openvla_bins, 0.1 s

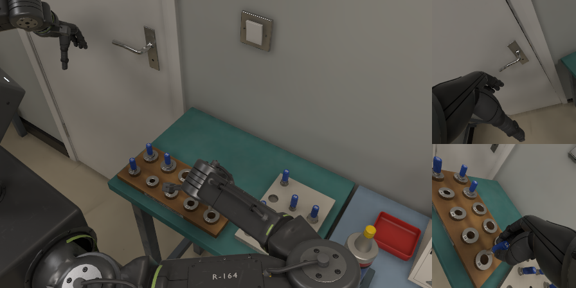R -12 124 930, 1 70 72, 22 -70 68, 7, tips 12 28 104, 20 48 105, 6 47 106, -9 35 48, -18 34 43. L -371 -232 1028, 0 70 72, -25 69 -68, 81, tips 13 10 103, 18 -89 104, 3 -90 105, -11 -90 102, -24 -88 86. Base. Camera 846, 0 -69 -72

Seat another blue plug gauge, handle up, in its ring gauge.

112 121 136 128 128 128 0 128 128 128 128 128 128 128 128 128 128 129 127 128 129 127 128 128 128 128 128 128 255 128 128 128 128 128 128 128 128 128 128 128 128 128 128 128 128 128 128
